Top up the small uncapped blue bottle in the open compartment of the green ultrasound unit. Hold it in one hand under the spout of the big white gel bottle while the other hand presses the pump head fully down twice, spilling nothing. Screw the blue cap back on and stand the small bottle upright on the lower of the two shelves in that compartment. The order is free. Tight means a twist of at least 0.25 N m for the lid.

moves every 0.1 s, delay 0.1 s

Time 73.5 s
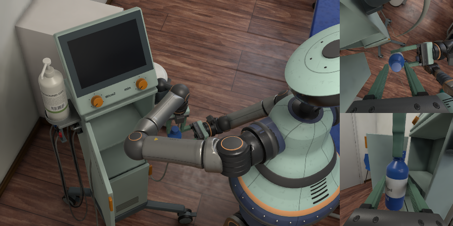C553 R517888509407503463463500593053e625837523 L521873509498600505597501524044e488802445

L499502502516500504500
L499501502517500505500
L499501502518500505500
L499501502518500504500
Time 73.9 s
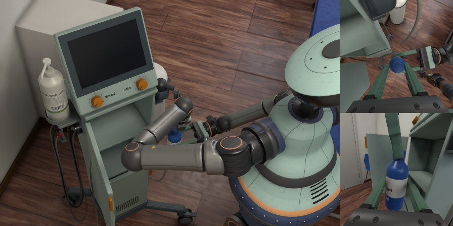C553 R517888509407503463463500593053e625837523 L521873510491594532597501524044e486803433

L499501502518500504500
L499500502518500505500
L499499501518500505500
L499499501518500505500
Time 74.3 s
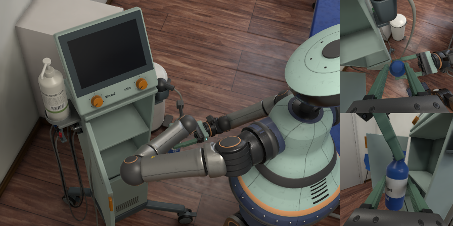C553 R517888509407503463463500593053e625837523 L521873511486582556597501524044e487806423

L499499501518500505500
L499499501518500505500
L499499501518500504500
L499499501517500504500
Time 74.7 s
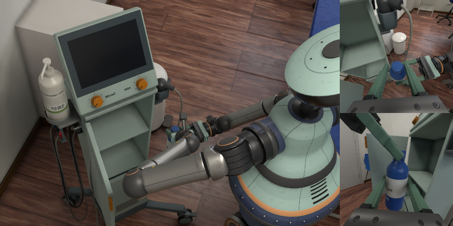C553 R517888509407503463463500593053e625837523 L521873511481566573597500524044e489809417

L500498501513500504500
L500498501509500503500
hold
L500499500502500501500
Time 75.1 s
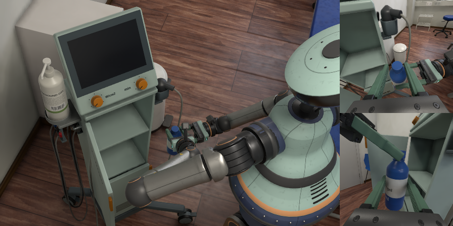C553 R517888509407503463463500593053e625837523 L521872511479551583597500524044e491813412

hold
hold
L500500501500500500494
hold
